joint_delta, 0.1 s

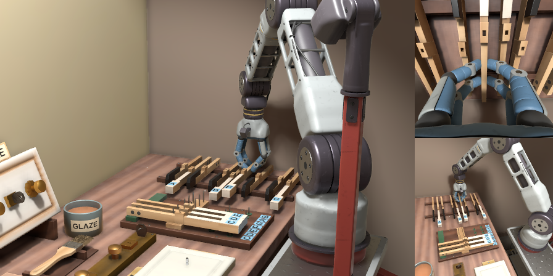R joints 55 40 97 0 43 -55, 640 -482 51, 0 0 -100, 100 1 0, 5, tips 19 -9 147, 18 11 146, -18 10 146, -18 -10 146. Torso joints 370. Camera 11 1376 708, 37 -89 -28, -92 -39 1

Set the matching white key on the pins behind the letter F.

R491469507500526479495t500518491i500474486m500475487r500524487
